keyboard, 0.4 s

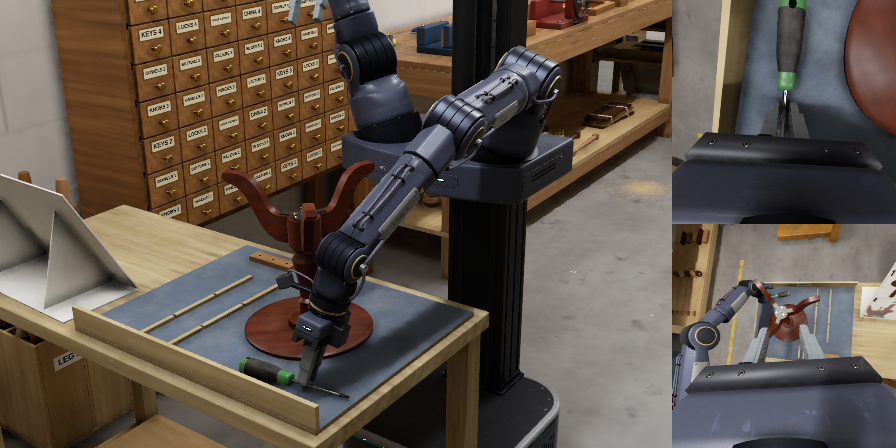R -65 264 1719, -19 80 -57, -88 12 47, 44. L -75 812 1345, -30 95 -7, 45 20 87, 14. Base. Camera 848, -1 37 93, 100 3 0

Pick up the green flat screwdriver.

L> a1 f4
